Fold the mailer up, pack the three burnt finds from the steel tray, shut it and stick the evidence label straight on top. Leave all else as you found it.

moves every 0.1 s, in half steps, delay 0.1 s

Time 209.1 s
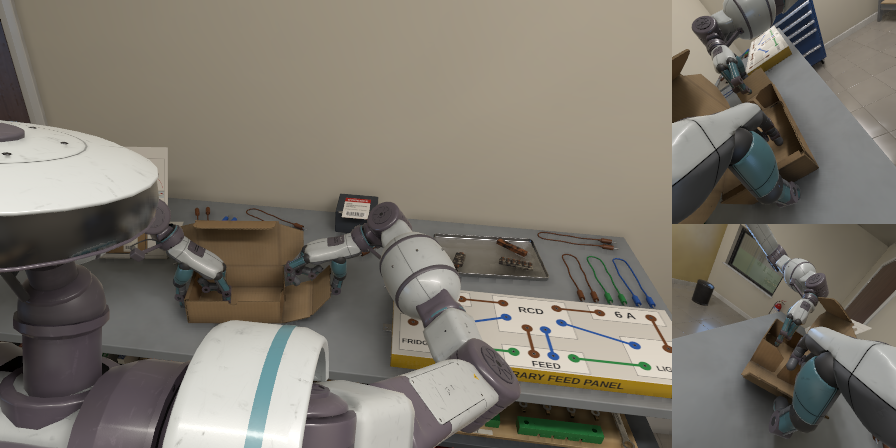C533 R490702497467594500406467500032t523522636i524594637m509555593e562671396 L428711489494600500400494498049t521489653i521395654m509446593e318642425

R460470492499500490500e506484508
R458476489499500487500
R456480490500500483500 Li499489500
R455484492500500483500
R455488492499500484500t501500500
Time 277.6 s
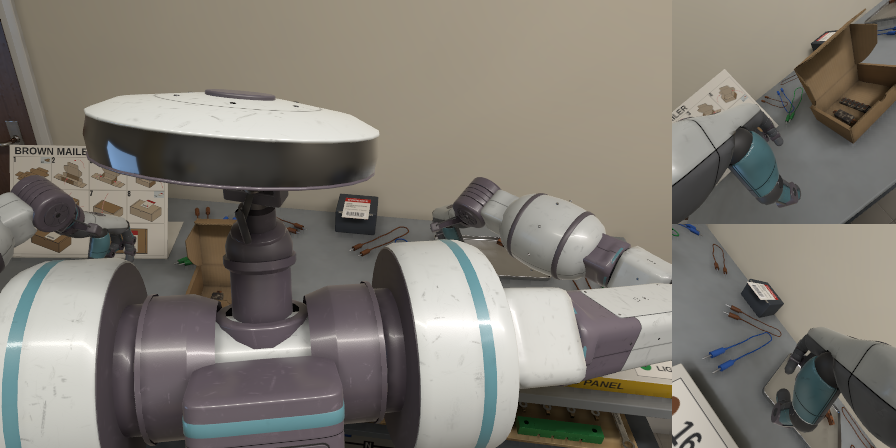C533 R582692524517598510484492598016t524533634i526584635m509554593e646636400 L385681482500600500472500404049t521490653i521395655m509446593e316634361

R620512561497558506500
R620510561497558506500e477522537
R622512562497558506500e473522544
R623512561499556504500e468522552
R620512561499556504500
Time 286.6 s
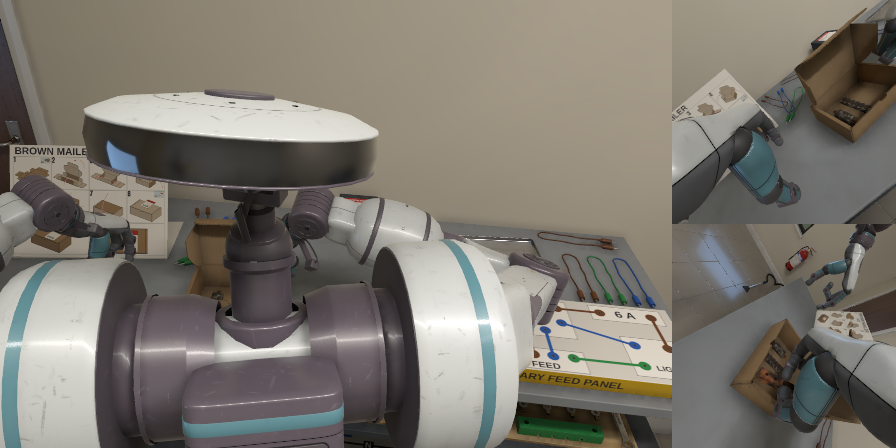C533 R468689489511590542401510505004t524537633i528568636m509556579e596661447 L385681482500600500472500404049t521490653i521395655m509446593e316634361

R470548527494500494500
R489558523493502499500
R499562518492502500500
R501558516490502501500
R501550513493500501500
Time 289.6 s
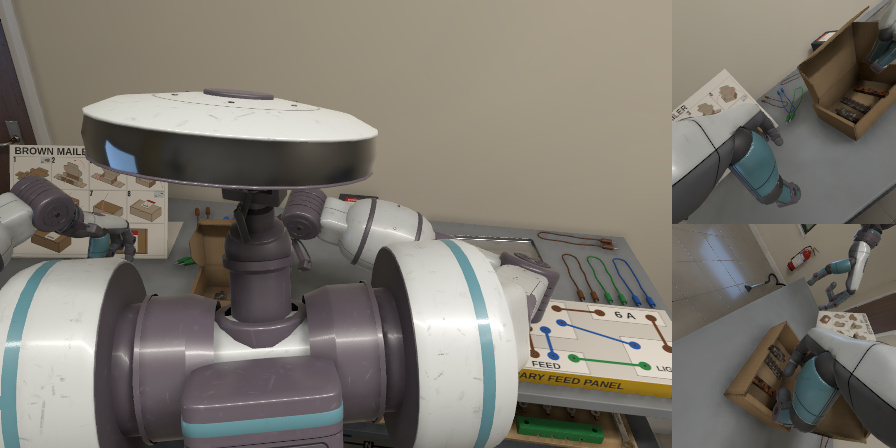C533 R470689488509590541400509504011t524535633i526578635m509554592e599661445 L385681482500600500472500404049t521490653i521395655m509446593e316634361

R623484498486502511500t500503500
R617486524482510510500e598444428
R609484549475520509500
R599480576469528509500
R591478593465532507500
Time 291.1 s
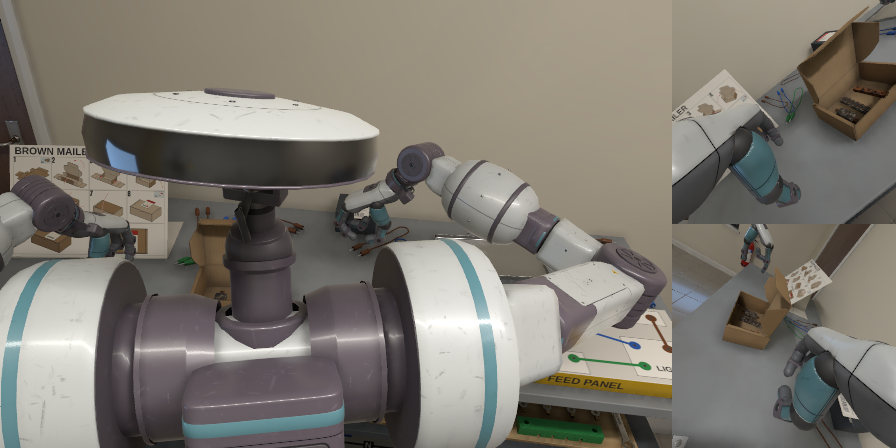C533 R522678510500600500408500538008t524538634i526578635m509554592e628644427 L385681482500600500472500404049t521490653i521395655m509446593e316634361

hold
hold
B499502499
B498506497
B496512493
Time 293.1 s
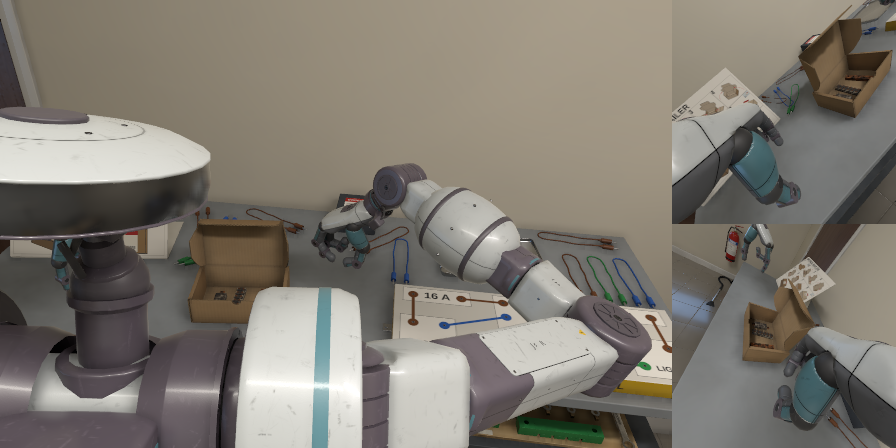C533 R509678488500600500414500551008t524538634i526578635m509554592e602644390 L369681478500600500459500409049t521490653i521395655m509446593e284634368

hold
Lt500502500i500497500m500500503
Lt500508501i503490501m499496521
Lt500517500i506484500m497472548
Lt500519499i507485500m497446553
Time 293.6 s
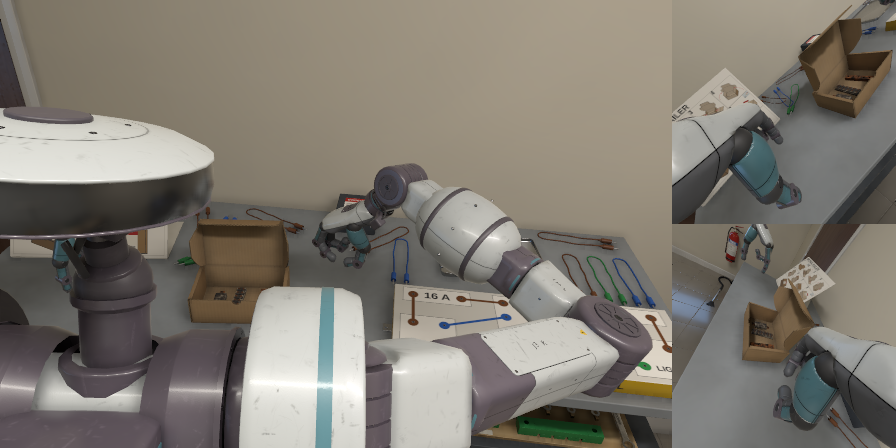C533 R509678488500600500414500551008t524538634i526578635m509554592e602644390 L370681478500600500459500409066t521499654i524384655m507441619e285634368

Lt500515498i505486498m499437537
Li503492498m500452512
Lm500475501
Lm500489499
hold
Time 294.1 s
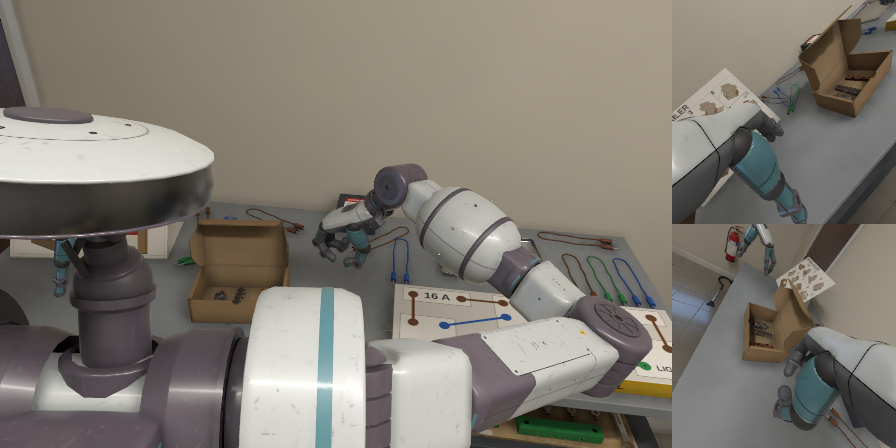C533 R510678488500600500414500551008t524538634i526578635m509554592e602644390 L370681478500600500459500409119t521513652i530374655m506371654e284634368

Rt500498503i499504505m499500503
Rt500486514i499517516m499504522
Rt500469520i500535519m497527549
Rt498459515i504541511m497553553
Rt499466505i505532501m499563536
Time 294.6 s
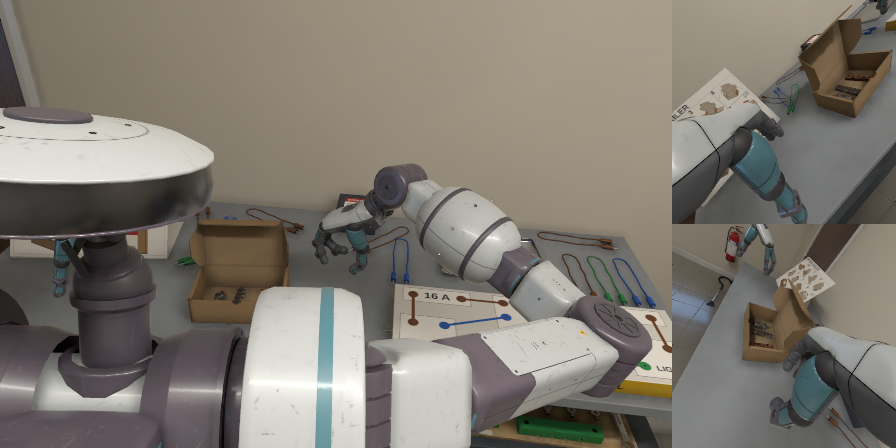C533 R510678488500600500414500551069t524508654i526614656m506580642e602644390 L370681478500600500459500409119t521513652i530375655m506370654e284634368

Rt498480498m500547513
Rt499491497m500526501
Rm500511499
hold
R500498500t499506501i500499500m500499500 L501498501500502500500t500495501i500498499m500501500
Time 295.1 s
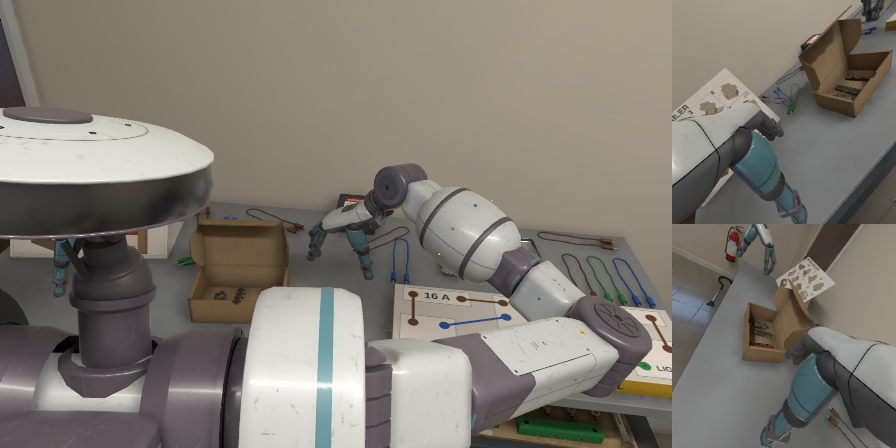C533 R510678488500600500414500551119t522487652i530630653m506629655e602644390 L370681478500600500459500409119t521513652i530375655m506370654e284634368

R496484513503490508500t500510502i500495502m500494500 L517486514504518493500t500492501i500502500m500505500
R489466528507480521500t500512501i500492501m500491500 L535468532511538483500t500490501i500505500m500508500
R484456538509474528500t500511501i500490501m500490500 L545458545516548479500t500490500i500505499m500510500
R484456541507472530500t500511500i500490500m500490500 L548456548514552477500t500489500i500502498m500510500
R484456541507472530500t500511500i500491500m500489500 L548458548514552477500t500489500m500510500
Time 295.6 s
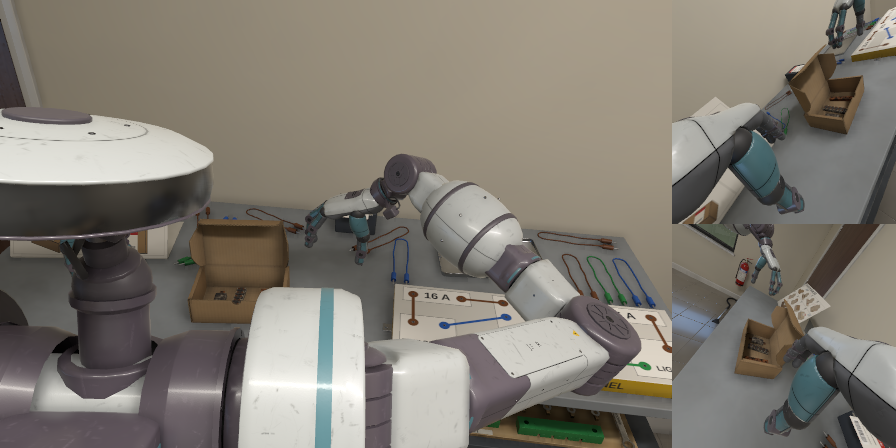C533 R506670494484599504408484537097t522502653i529619655m506619654e600646393 L378674485512599506436512424098t521500653i529384657m506380654e286636372

R484456541507474530500t500511500i500490500m500489500 L548458548516552476500t500489500i500503499m500511500
R483456540509474528500t500511500i500490500m500489500 L548458548516550476500t500489500i500507499m500511500
R482458538509472528500t500510500i500490500m500489500 L548458548514552477500t500489500i500510500m500511500
R479468533509476528500t500502500i500490500m500490500 L548460548516552479500t500492500i500510500m500511500
R473480527506482528500t500501500i500496500m500495500 L550462549516550479500t500498500i500510500m500505500
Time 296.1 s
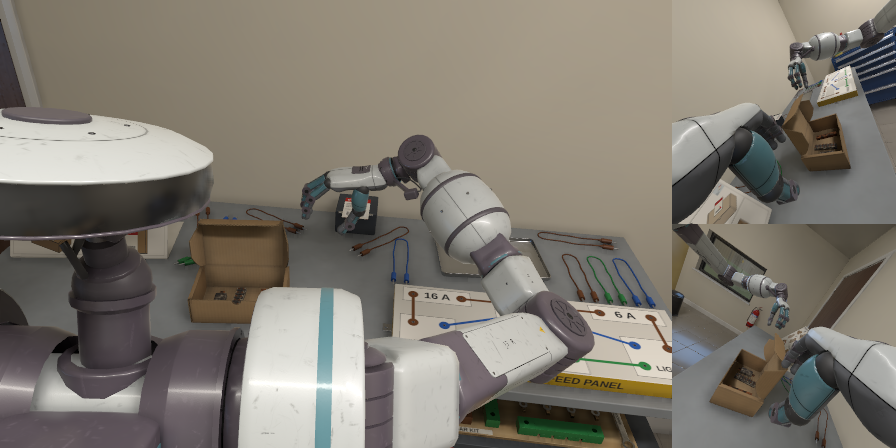C533 R500658505454589504411454508062t522518653i529602655m506600655e587654406 L393661499538592507413539470065t521482653i529395655m506399654e302651395

R466494517503488525500t500501500i500496500m500496500e465528521 L552470541514544477500t500499500i500505500m500505500
R459504510501496524500i501496500m500498500e473530510 L558482532510538476500t500499500i500505500
R455512503500500523500t500502500 L561500518507522473500t501500500i500501500m500501500e559536542
R452518500501500524500t500499500i500499500 L565514508503508469500t501493499i500506499m500502499e544550513
R452520497501500524500t500501500i500499500 L566524501501500467500t500499500i500502500m500501500e538562496
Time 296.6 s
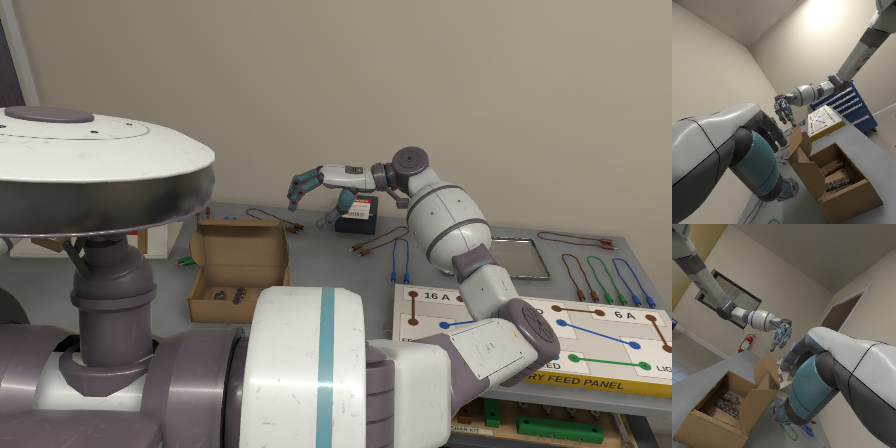C533 R490658508437578502422437503057t522519653i530596655m506596655e580661409 L408657507559581502419559498058t522481653i529402655m506403654e318659410

R451520499500500523500 L566528499501498467500t500497500i500503500m500502500
R466512500501500516500 L545518500500498477500t499502500i501500500m500500501
Lm500499500
L501500499501500499500i500499500m500499500
hold
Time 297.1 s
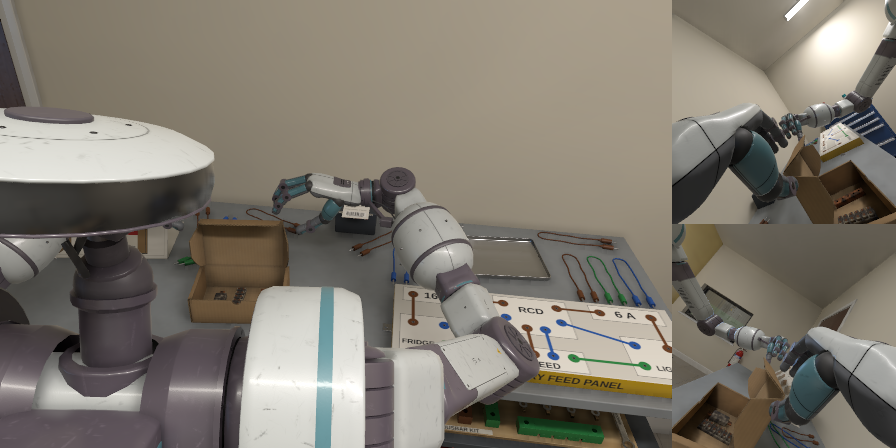C533 R481661508427568503432427502056t522519653i530596655m506596655e573671408 L420661507573568502432573498055t521479653i530404654m506404654e326672409

hold
hold
L500502503
R494504500 L507506501
R482512501 L521514501
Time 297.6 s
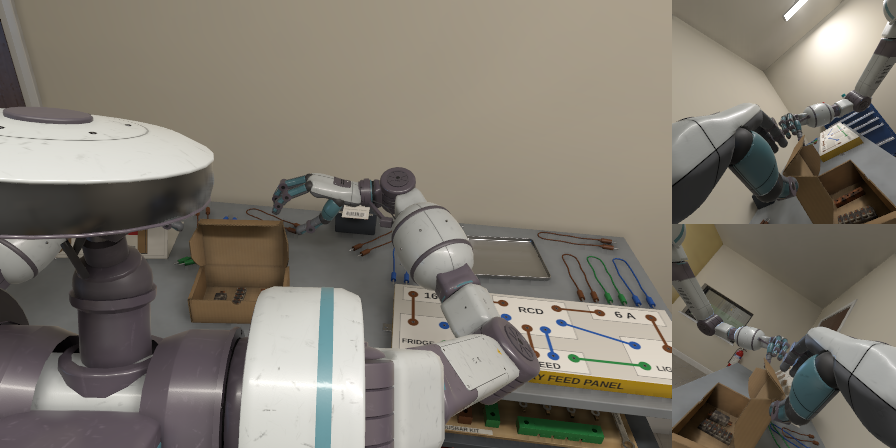C533 R481661508427568503432427502056t522519653i530596655m506596655e573671408 L420661507573568502432573498056t521480653i530404654m506404654e327672409

R470522501499502501500 L531522500
R469526497 L531526497
R475524489 L527524490
R482522479 L520522480
R486520472 L514522472e490512479
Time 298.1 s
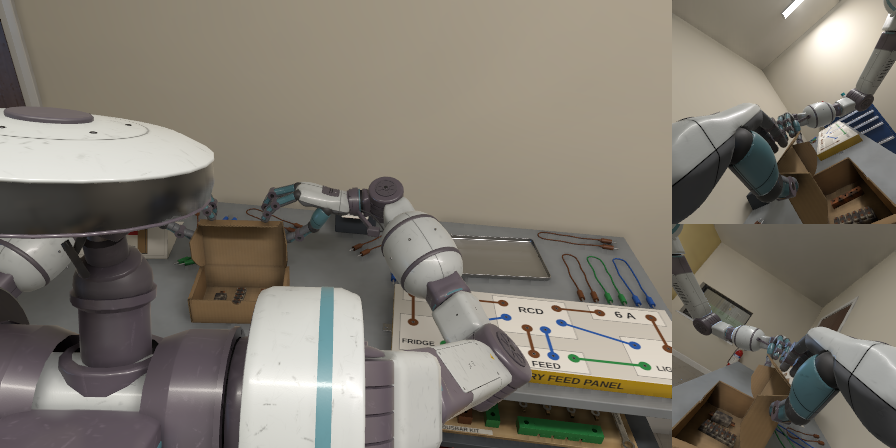C533 R473667506427568503432427503056t522519653i530596655m506596655e571675407 L428667505573568502432573498056t521480653i530404654m506404654e330676408

R490520467 L510520467e486512475
R491522466 L506520466e484514473
R493522465 L507524465t501501501e486516472
R493524467497496500500 L506522469496504499500e491512477
R496528473489486500500 L501526473487512499500
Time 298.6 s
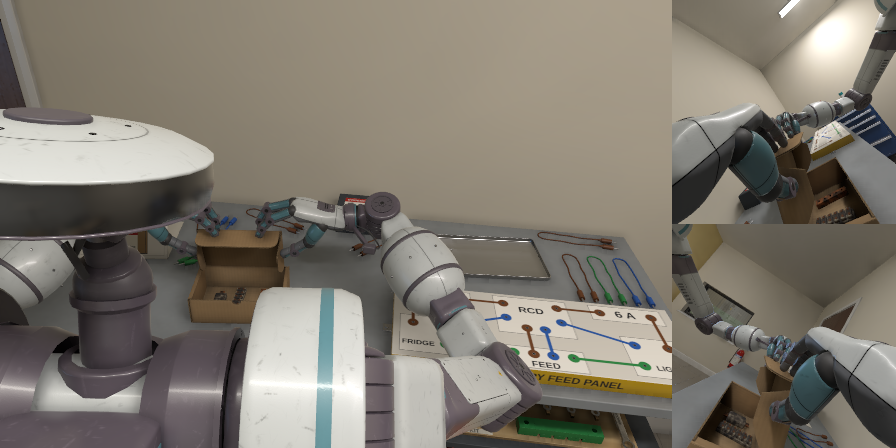C533 R472671497427568503432427503057t521519653i530596655m506598655e574678401 L430672496573568502432573498058t521481653i530404654m506402654e326679402

R496534479480480500500 L501532479482520499500t501499500m500502500
R497538483479480499500m500496500 L503536483480522500500
R497532486482482499500t500502500e490496516 L503532486482518501500m499501500
R499518493t499502499m500494499 L503518492t500495499i500502500m500502499
R500502497 Lt500493499i500504500m500501499
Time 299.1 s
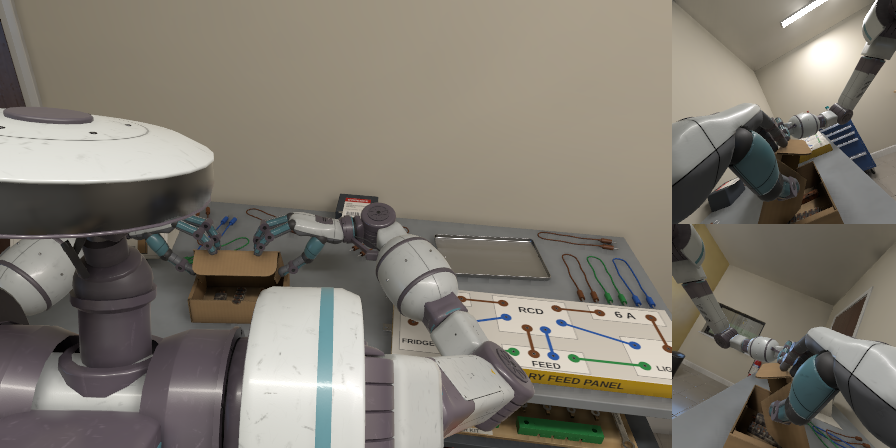C533 R471679491427566482433426503056t522520653i531596655m506597655e571679403 L430679490572566481432573498057t522480653i530404654m506402654e329681403

L500498497m500502500
Li500503500m500502500
Ri499500499m500498500 Lt499498500
Rt500501500
L499502501t499500500i500501500
L497502503
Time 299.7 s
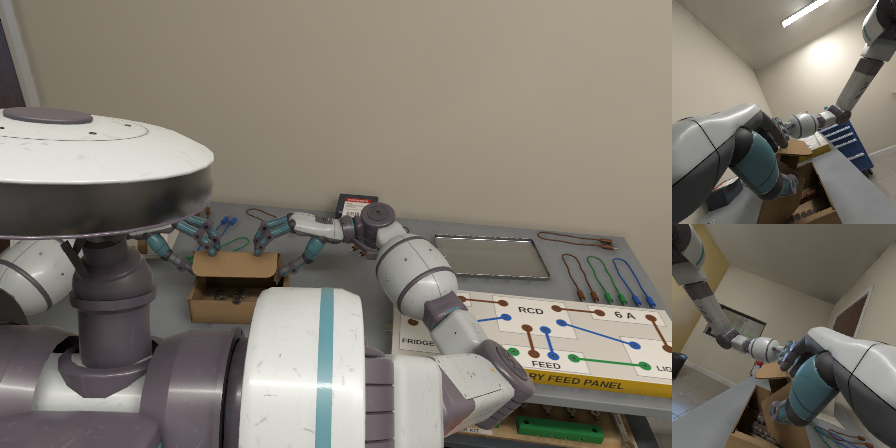C533 R471678490427566482432427503055t521520653i530596654m506595654e571679403 L430679489572567481432573498052t522476653i530406655m506403654e329680403

hold
Rt500501501m500499500 Lt499501500i500501500
hold
Lt500501500
hold
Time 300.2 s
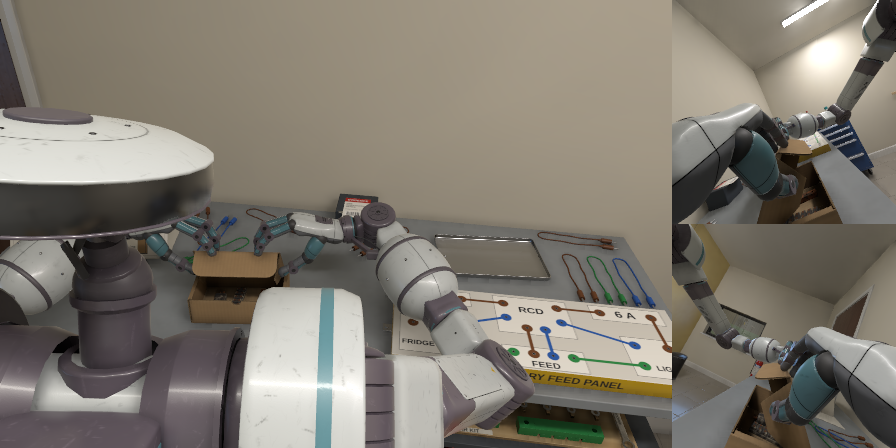C533 R471678490427566482432427503055t521520653i530597654m505595655e571679403 L430679490572567481432573498053t522477653i530405655m506403654e329680403

Ri500499501
Rt500499500
R499504499m501500500 L501502499
R499514487i500499500m501500499 L501512487
R499524476500498497500 L501522476500500503500
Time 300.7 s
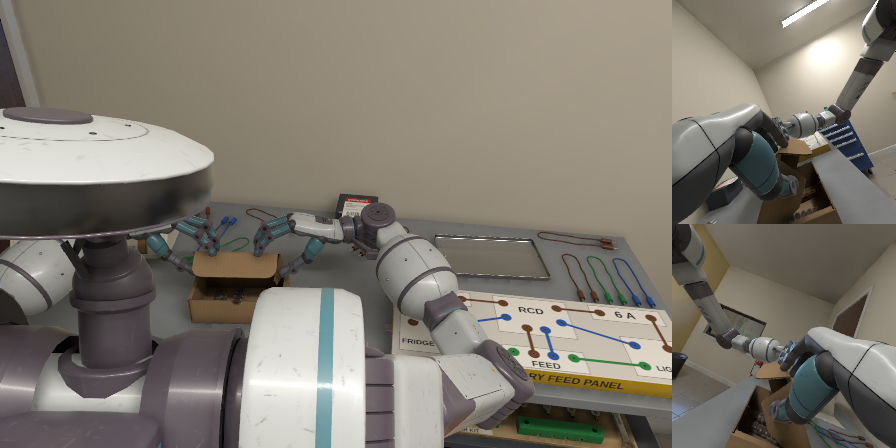C533 R471679490427566482432427503056t521520654i530596655m506595655e571679403 L430679489572567481432573498053t522478653i530406655m506404654e329680403

R499526473500498486500i500499500 L501524473500500514500
R500522475500500475500t500501499 L500518475500500525500e467470496
R500518477499500467500 L500514480500500531500
R500518480497500466500m500499501 L501514482499500533500t500501500i500498500
R500514486499500467500 L501512484499500533500t499502500
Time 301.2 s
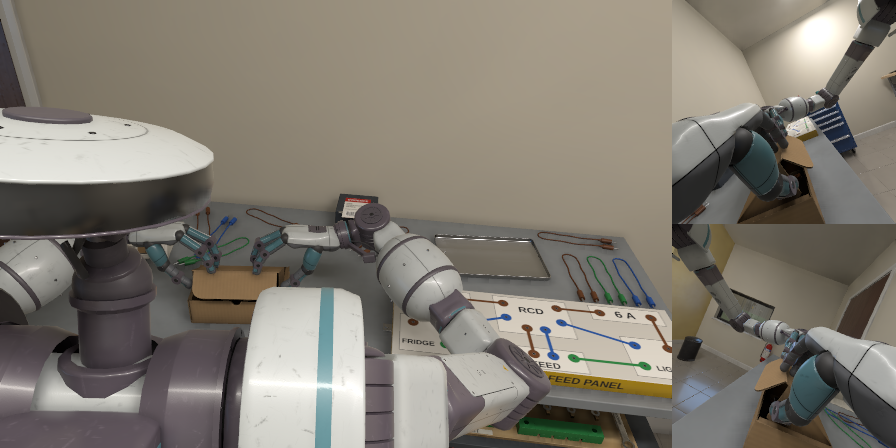C533 R472685483441579481419441503056t521520653i530595655m506597654e576676400 L429685483558579481419559498053t522478653i530407655m506404654e323676401

R500512489499500467500 L501510487499500533500i500498500
R497510489500498466500i500501500e513456524 L501510490499500533500
R499508490500498466500 L503508492499500533500t500501500
R497508492499500467500 L504508493499500533500
R496508493499500470500t500499501 L506506494499500530500
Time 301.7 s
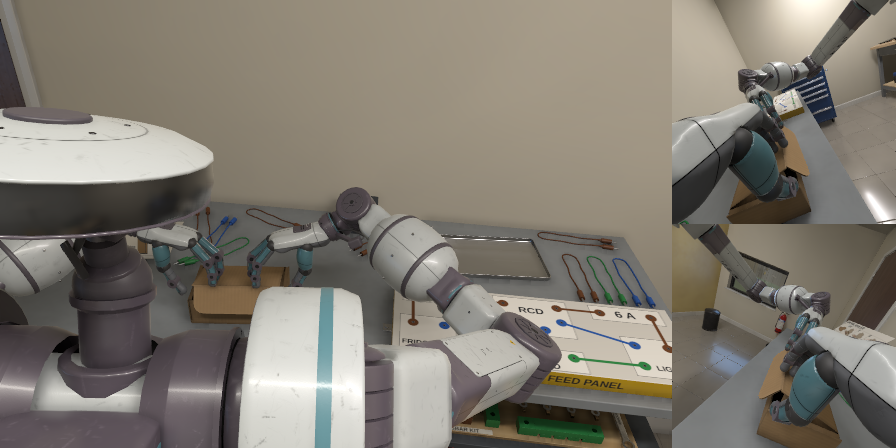C533 R473689480471594480404471504056t521520653i530596655m506597655e580664406 L428689479529594480404529497056t521480653i530404655m506404654e320665407

R497506497500500480500m499497500 L503504497500500520500
Rm499498499
R500500500
hold
hold
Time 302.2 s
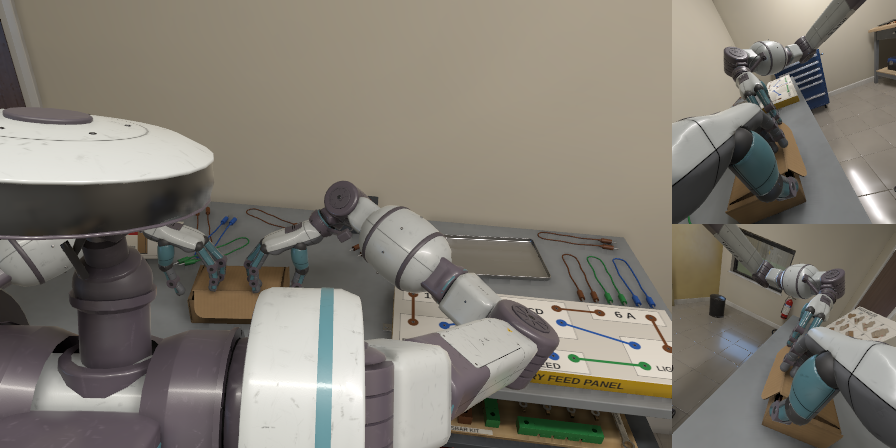C533 R473690480479596480402479504056t521519654i530596655m505595654e580661409 L428690479521596480402521497056t521480653i530404655m506404654e321663410

hold
Rm501500501 Le497494500
hold
L500498500
hold
hold
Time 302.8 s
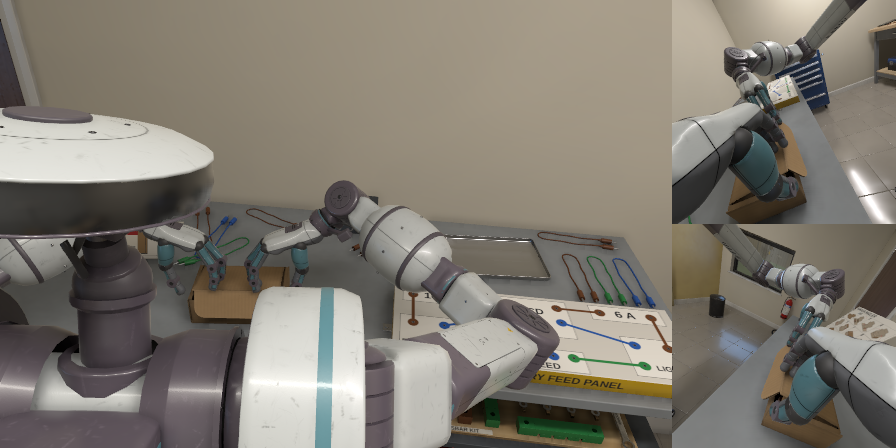C533 R473690480479596480402479504056t521519654i530596655m506595655e580661409 L428690479521596480402521497056t521480653i530404655m506404654e320662410

Rm500501500
R501490501 L497488503
R504470507 L494468508
R508452514 L492450514
R510446516499500499500 L492444517499500501500
R509442520499500496500e496466524 L492440520499502504500
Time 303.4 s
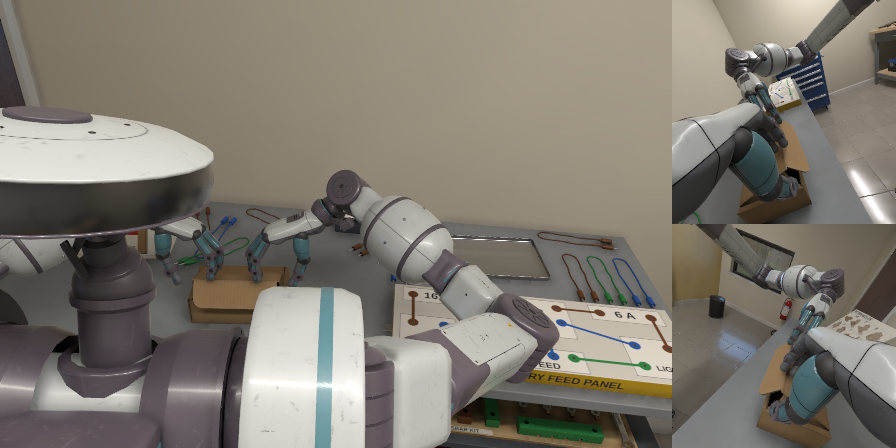C533 R474682482479596480402479504057t521519654i530596655m506596655e580659410 L427682481521596480402521497056t521480653i530404655m506404654e320660411

R509438525500500492500e493458533 L492436525500502508500
R507440538500500489500e480456542 L493440527500496511500
R499452555497502486500e463460551 L499456521497488511500
R486468579494504486500e441460565 L506474514497480511500
R475488605493506484500e418460576 L511492508497474511500
